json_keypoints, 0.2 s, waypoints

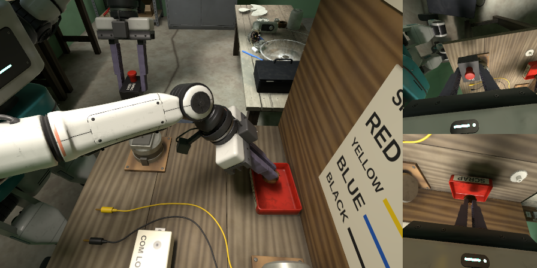R 757 -12 83, 66 8 -75, -12 99 0, 11. L 381 145 160, 5 -35 -93, 99 13 0, 50. Base. Camera 664 -322 516, -14 67 -73, 98 19 -1
{"right": {"points": [678.3, -22.3, 173.1, 759.3, -27.6, 83.4, 755.5, 2.9, 83.4]}, "left": {"points": [375.3, 187.7, 271.9, 415.7, 149.6, 159.8, 346.0, 140.6, 159.8]}, "base": [0.0, 0.0, 0.000]}

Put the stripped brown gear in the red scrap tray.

{"right": {"points": [690.9, -22.6, 167.9, 773.4, -22.4, 80.2, 770.9, -2.2, 80.2]}, "left": {"points": [375.1, 187.8, 272.0, 410.3, 148.9, 160.0, 350.6, 141.2, 160.1]}, "base": [0.0, -0.1, 0.000]}
